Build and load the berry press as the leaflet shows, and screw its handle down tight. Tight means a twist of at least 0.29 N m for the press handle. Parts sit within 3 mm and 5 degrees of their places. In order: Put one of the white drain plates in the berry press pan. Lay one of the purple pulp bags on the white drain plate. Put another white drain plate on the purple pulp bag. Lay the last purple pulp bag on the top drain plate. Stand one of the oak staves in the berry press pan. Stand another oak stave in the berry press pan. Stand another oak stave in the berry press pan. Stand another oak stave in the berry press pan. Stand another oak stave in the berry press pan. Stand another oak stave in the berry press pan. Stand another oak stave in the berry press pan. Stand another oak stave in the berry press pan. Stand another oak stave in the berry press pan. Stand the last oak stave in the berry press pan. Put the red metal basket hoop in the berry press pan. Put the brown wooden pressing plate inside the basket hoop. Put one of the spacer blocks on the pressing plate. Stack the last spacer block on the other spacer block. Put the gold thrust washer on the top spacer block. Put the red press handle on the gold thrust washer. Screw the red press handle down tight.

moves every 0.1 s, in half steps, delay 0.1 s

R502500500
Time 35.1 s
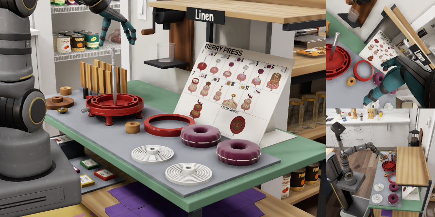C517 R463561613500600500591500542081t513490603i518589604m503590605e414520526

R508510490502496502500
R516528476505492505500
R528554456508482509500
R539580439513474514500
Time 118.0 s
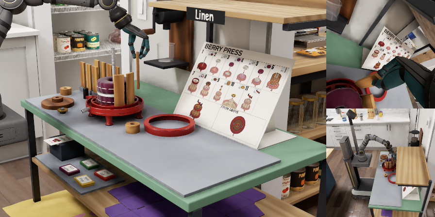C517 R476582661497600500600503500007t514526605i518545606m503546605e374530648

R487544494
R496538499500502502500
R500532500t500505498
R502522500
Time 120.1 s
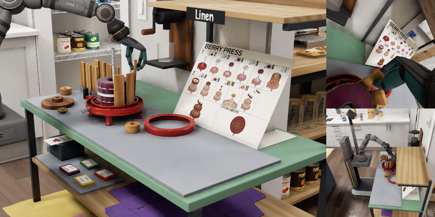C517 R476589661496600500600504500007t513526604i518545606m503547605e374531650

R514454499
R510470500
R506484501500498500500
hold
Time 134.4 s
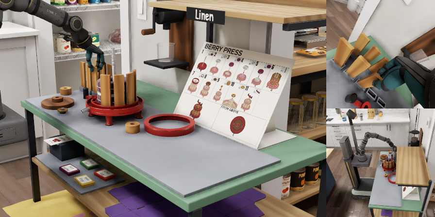C517 R429608728497600498580504560008t513526604i517547605m503547605e360532659

R503452495t501505499
R511436485t500504499
R524434469
R544436444
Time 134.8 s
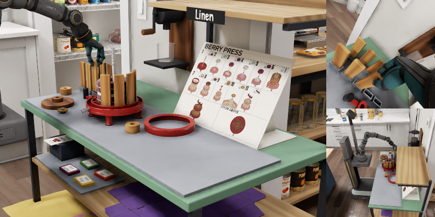C517 R430599726497600498580504560007t513527604i518547605m503547605e360529656

R560440425
R572444410
R579452403
R582460400e521494471
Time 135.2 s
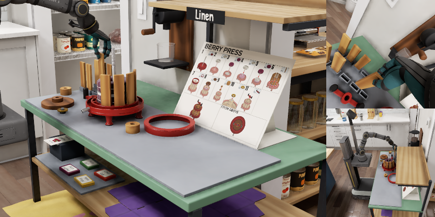C517 R441590713497600498580504560007t513527604i518547605m503547605e363527649

R586468397
R586472397
R588476397
R588476397
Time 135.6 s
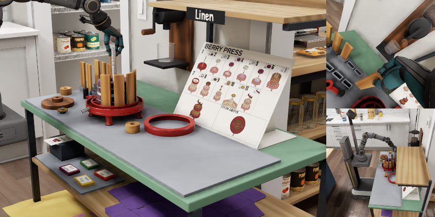C517 R455585696497600498580504560007t513527604i518547605m503547605e367527645

R586478399
R581478406
R571480417
R557484436
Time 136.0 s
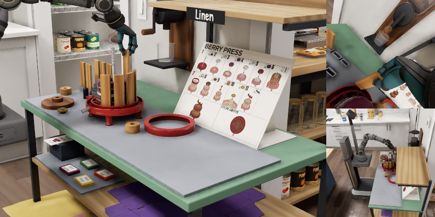C517 R468581681497600498580504560007t513527604i518547605m503547605e375529643

R540490453500502498500
R521496473
hold
hold
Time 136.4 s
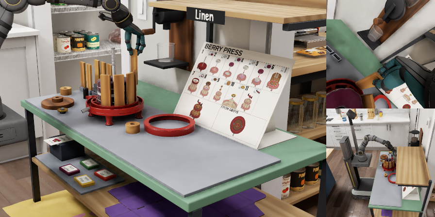C517 R473580675497600498580504560007t513527604i518547605m503547605e379530643

hold
hold
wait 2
R491516494500494500500
R481532487500490500500
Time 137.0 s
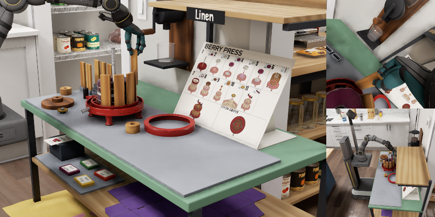C517 R473581674497600497580504560007t513527604i518547605m503547605e378530642

R481544487
R490544492500494500500
R497538496
R500532498
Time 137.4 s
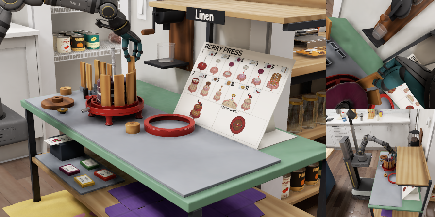C517 R471588673498600497577503563007t513527604i518547605m503547605e377529641

R500522500
R500516500
R502512500
R502512500
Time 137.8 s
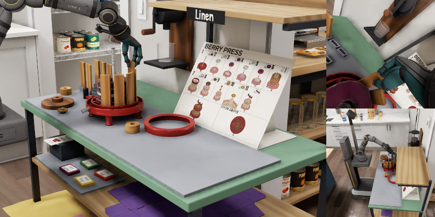C517 R471591673498600497577503563007t513527604i518547605m503547605e378529641

R500514500
R500516500
R500518500
R500516498
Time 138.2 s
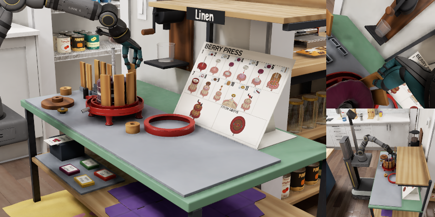C517 R471594673498600497577503563007t513527604i518547605m503547605e378530641

R500512498t499503499i500497499
hold
hold
hold
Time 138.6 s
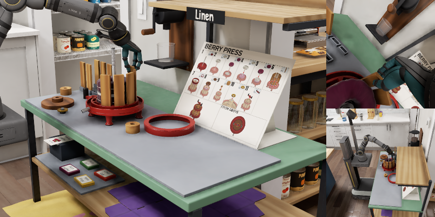C517 R470595673498600497577504563007t512527604i518547605m503547605e378530641

R502502500t500503500i500498500
R502504500t500501500i500499500m500499500
R502506500t500499500i500501500m500501500
Ri500502500m500502500
R500488500t500498500i500502500m500503500
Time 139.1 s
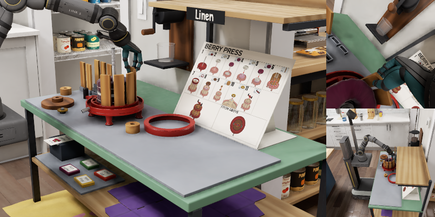C517 R471596673498600497577504563009t512526604i518548606m503547605e379530641

R498470502t500497500i500503500m500503500
R493464516t500494500i500508500m500508500
R485470536t500494500i500510500m500509500
R471478567500502502500t500497500
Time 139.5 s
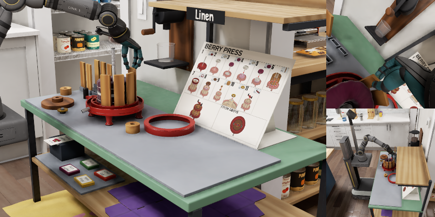C517 R470592675498600497577503563022t512521604i518555606m503555605e377529641

R460480594
R451482614502502500500e468498535
R447484623502502500500
R446492627500502500500
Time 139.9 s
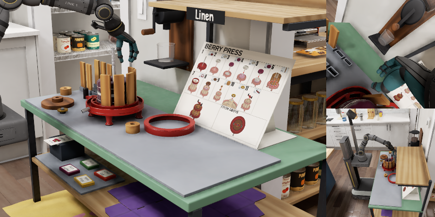C517 R462589691497600498578503563026t512520604i518559606m503558605e373529646

R446500627500502500500
R448508629500502500500
R450516626
R450524626500502500500
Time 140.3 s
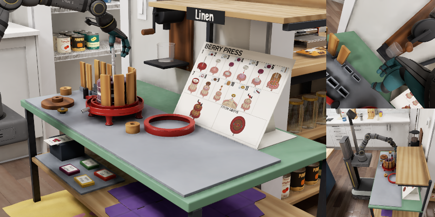C517 R453589713497600498579504561026t512520604i518559606m503558605e370532654

R451532622500502500500
R454540615
R459546602502502500500
R470556575502502500500
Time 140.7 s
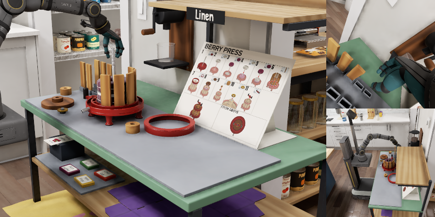C517 R446595732497600497579504561026t512520604i518559606m503558605e369538664

R481566547
R490562522
R497552507t501504500i500496500m500497500
R500532500t501506500i500494500m500495500
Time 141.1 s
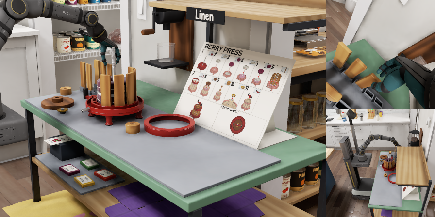C517 R443605739497600498580504560025t512520604i518558606m503558605e369543669

R502518498i500494500m500495500
Rt500505500i500493500m500495500
Rt500504500i500493500m500495500
R502500498t500504500i500493500m500495500
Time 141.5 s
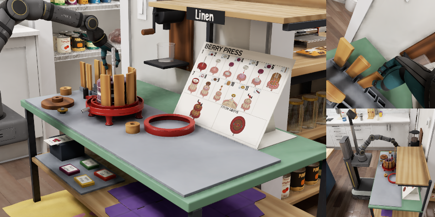C517 R443608738497600498580503560011t513527605i518550606m503551605e369543669

Rt500504500i500493499m500495500
Rt500499500i500498499m500495500
Rm500494500
Rt500505499i500496499m500499500
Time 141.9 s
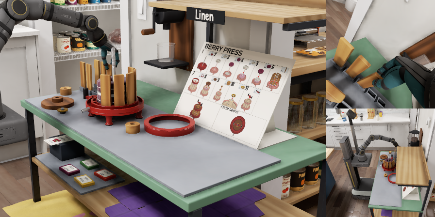C517 R443608738497600498580503560008t513526605i518547606m503546606e369543669

Rt500508498i500495499m500501499
hold
R502500498t500506499i499496499
hold
hold
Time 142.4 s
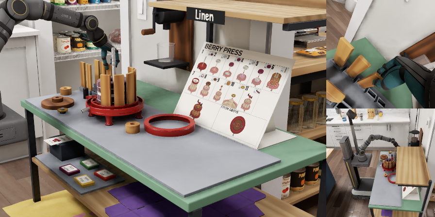C517 R443608738497600498580503560007t513527605i518546606m503547605e369543669

hold
R502474498
R501450494
R495430476
R489430453
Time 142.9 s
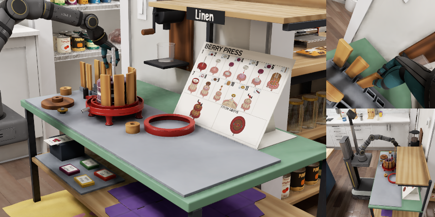C517 R443603738497600498580503560007t512527605i518546606m503548605e368541668

R480434418
R472438391
R468444370
R470454359
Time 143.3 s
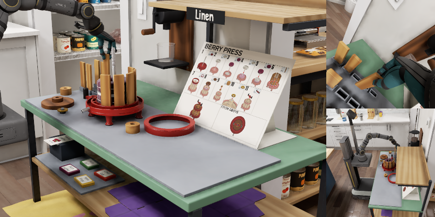C517 R440593725498600499580503560007t512527605i518546606m503548605e362529655

R473466354
R477478354
R481488351
R484496350
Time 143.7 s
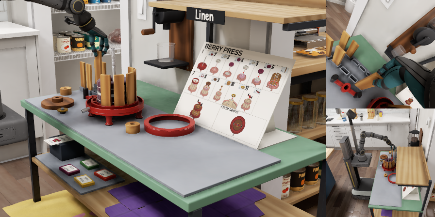C517 R435587701498600499580502560007t512527605i518546606m503548605e357521634

R486500350t502505498i500495498e479496365
R488502349e478506368
R491504351e473516375
R499504353e470522392
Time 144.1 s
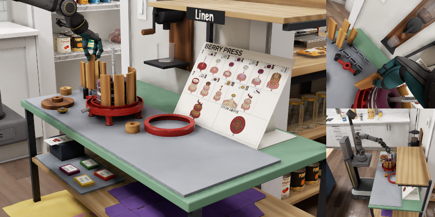C517 R433587677498600499580503560007t513527605i518546606m503548605e353521612

R521506367e483520424
R543506387e501514455
R553506416
R548506444
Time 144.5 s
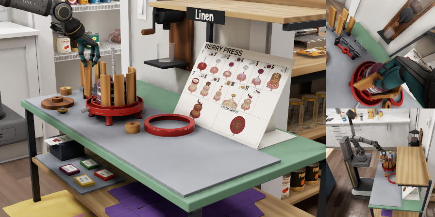C517 R436588656497600499580503560007t513527605i518545606m503548605e352524601

R531504469
R516502487
hold
hold
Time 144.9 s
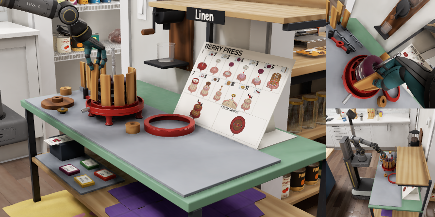C517 R441589650497600498580503560007t513527605i518545606m503548605e353524601

hold
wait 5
R502500502
hold
hold
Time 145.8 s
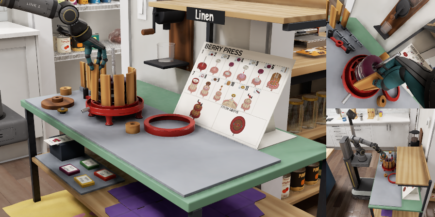C517 R441589650497600498580503560007t513527605i518545606m503548605e354524602

hold
R507506503500510500500
R513510506500516500500
R513516506500516500500
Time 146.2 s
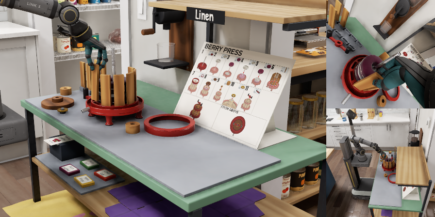C517 R442589651497600498582503557007t513527605i518545606m503548605e354524603

R509514504
R502514502
R500512500
R498514500
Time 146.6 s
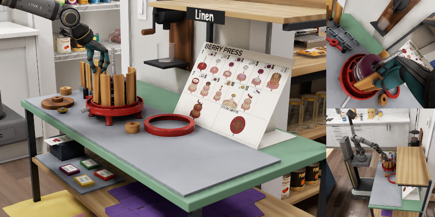C517 R443592651497600499584503554007t513527605i518545606m503548605e354523606

R496516499
R494518499
R495516497
R496512499
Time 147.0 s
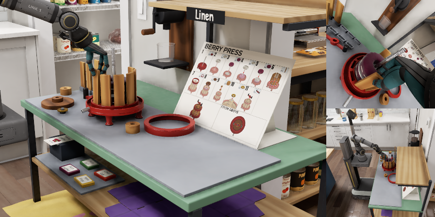C517 R442594651497600499584503554007t513527605i518545606m503548605e354523606

hold
hold
hold
R502502500t501504499i499497499
R502504500t500501500i500499500
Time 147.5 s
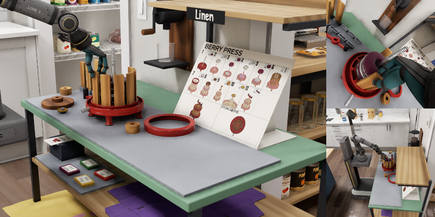C517 R441595651497600499584503554007t513527605i518546606m503548605e354523606

R502508500t500499500i500501500m500501500
R502504500t500499500i500501500m500502500
R500484500t500498500i500502500m500503500
R499462504t500498500i500503500m500503500
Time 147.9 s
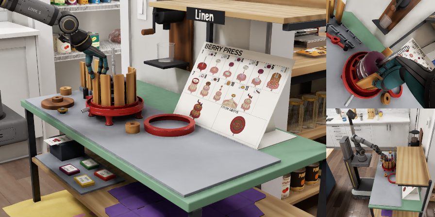C517 R441596651497600498584503554010t512525605i518547606m503549605e354523606

R494454520t500495500i500507500m500506500
R487462539t500493500i500511500m500508500
R476472572t500496500
R467478598i500505499
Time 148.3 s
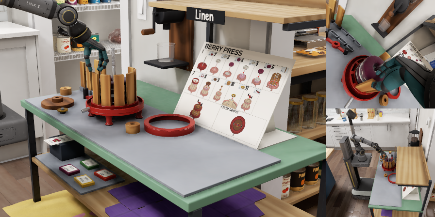C517 R439589656497600498584503554025t512519605i518557606m503557605e352523606

R461484620500498500500
R460488628t500501500
R461494634500496500500
R466498635
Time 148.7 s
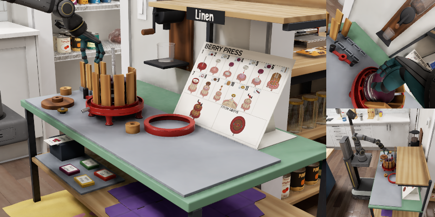C517 R433587676497600498584503554026t512520605i518558605m503558605e353521615

R470506635500496502500
R476512633502496502500
R478518635502494500500
R480524635
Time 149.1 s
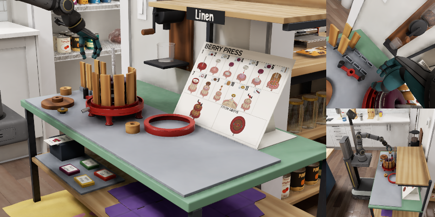C517 R428588698497600498583504556026t512520605i518558605m503558605e355521629

R479532633500496500500
R479538631500496500500e505528607
R478544627502496500500e503536606
R478546623502496500500
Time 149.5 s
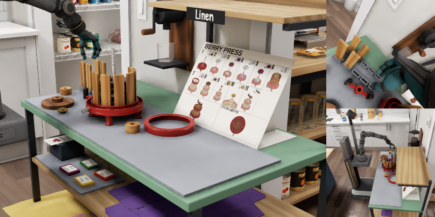C517 R424594720497600497581504558026t512520605i518558605m503558605e357525647

R481544610502496500500
R484540593
R490538563
R493536538
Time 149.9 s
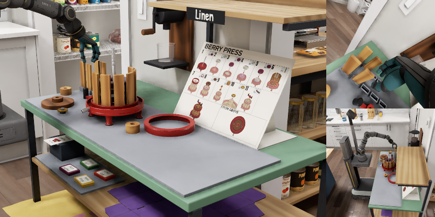C517 R421601737497600497580504560026t512520605i518558605m503558605e357532660

R499538515
R501536504t500504500i500498500m500497500
R502528500t500506500i500496500m500495500
R502516500t500506500m500495500
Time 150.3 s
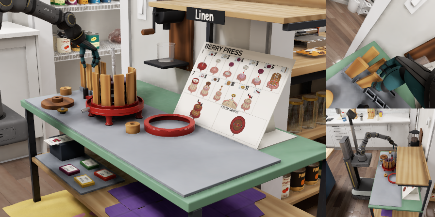C517 R421607739497600498580504560020t512523605i518557605m503556605e358534663

Rt500506500i500496500m500495500
Rt500505500i500496500m500495500
Rt500505500i500496500m500495500
Rt500505500i500496500m500495500
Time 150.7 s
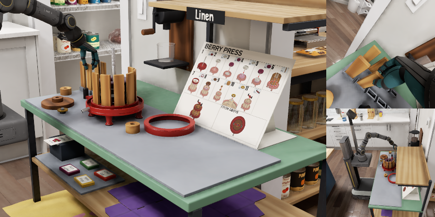C517 R421608739497600498580504560009t513529605i518552605m503550606e358534663

Rt500501499i500496500m500499499
Ri500496500m500500499
Rt500504499i499500500m500498499
Rt501507498i499499499m500497499
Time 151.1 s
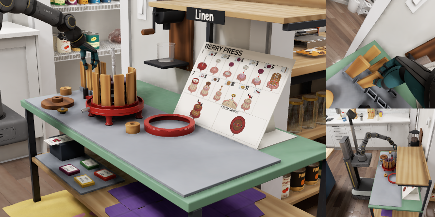C517 R421608739497600498580504560008t512529605i518549606m503550605e358534663

R501498496t501507499
hold
hold
hold
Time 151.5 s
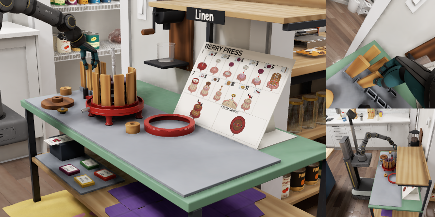C517 R421608739497600498580504560007t513531605i517550605m503549605e358534663

hold
R502476500
R502454498500498500500
R509434486500494500500
R520428469500490500500
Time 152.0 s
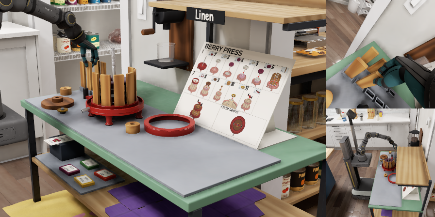C517 R421602738497600498580503561007t513531605i517550605m503549605e358533661

R540432445500482500500
R556436424500474500500t499505498i500497499
R569442407500468500500
R574446400500464500500
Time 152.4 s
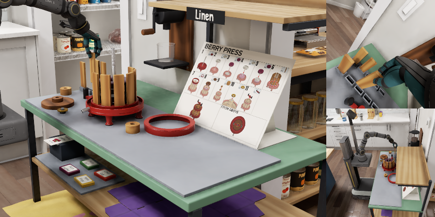C517 R429592728498600497571503570006t513531605i517550605m503549605e362528652

R577456395500464500500
R579464393500462500500
R581470392500462500500
R581474392500464500500
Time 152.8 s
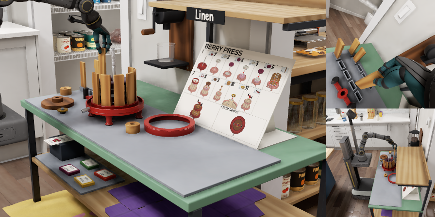C517 R441585711498600497555503583006t512531605i517550605m503549605e367526643

R581478392500466500500
R579480393500468500500
R575482397500470500500
R567484407500474500500
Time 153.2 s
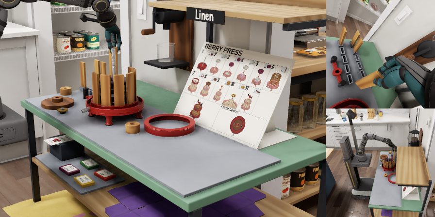C517 R454582693499600497539503592006t512531605i517550605m503549605e375528640

R555490426500482500500
R538494447500488500500
R521498471
hold
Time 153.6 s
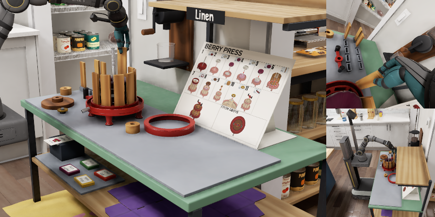C517 R462580683499600497530503595006t512531605i517550605m503549605e382531638

hold
hold
hold
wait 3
R497516486500490500500
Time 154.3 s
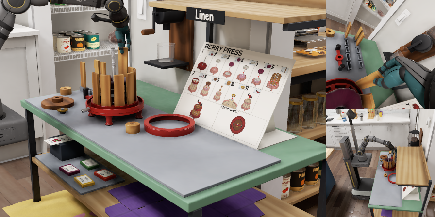C517 R462580682499600497530503595006t512531605i517550605m503549605e382531638

R495532476500484500500
R495544476500484500500
R497542486
R499538496
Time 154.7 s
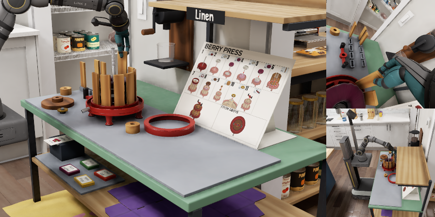C517 R461585680499600497523503597006t512531605i517550605m503549605e383531637

R500530498
R500522500e502504510
R500516500
R500514500
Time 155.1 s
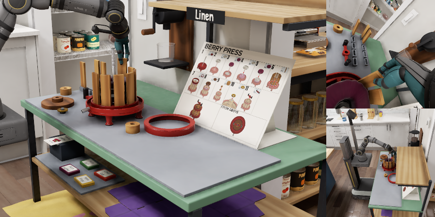C517 R461590679499600497522503597006t512531605i517550605m503549605e383532638

R500512500
R500514498
R500516498
R499516496
